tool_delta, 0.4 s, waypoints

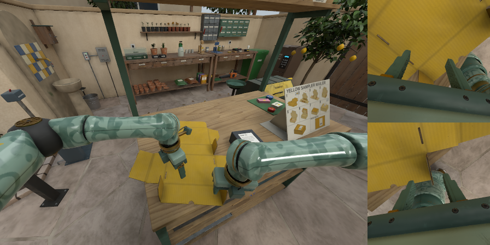R 141 438 193, -1 99 10, 100 2 -5, 55. L -25 434 279, 15 99 -2, 52 -10 -85, 70. Base. Head 0 37. Camera 513, 0 60 80, 100 0 0

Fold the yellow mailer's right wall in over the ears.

R499503507499500500500 L531485519507486556500 B500500500
